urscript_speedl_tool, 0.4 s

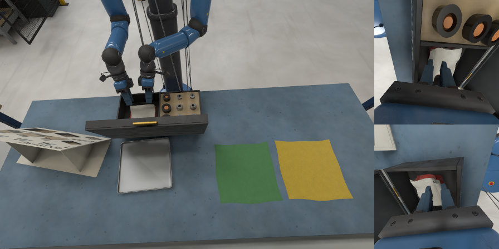R -321 704 504, 9 92 -38, -8 39 92, 24. L -221 702 512, -13 91 -40, 7 -40 -92, 20. Base. Camera 788, -3 89 46, 100 4 0

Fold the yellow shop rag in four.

speedl(in_tool([0.027, -0.031, -0.114, -0.12, 0.00, 0.06]), a=5) # right
rq_move(191) # right
speedl(in_tool([0.014, 0.038, -0.111, 0.13, 0.06, 0.03]), a=5) # left
rq_move(202) # left
set_base([0.000, 0.000, 0.000])
